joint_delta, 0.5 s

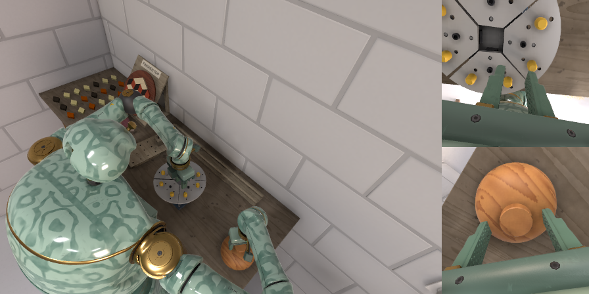R joints 113 88 -115 135 111 -97 31, 340 -361 72, 0 0 -100, -72 69 0, 70. L joints 109 4 -88 109 133 -109 -53, 353 -52 173, 0 0 -100, -24 -97 0, 29. Torso joints 257. Base. Camera -29 -420 992, 58 33 -75, 59 -80 10

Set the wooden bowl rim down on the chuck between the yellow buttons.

R488497496497482517495462 L525745522629568455412500 B500500500
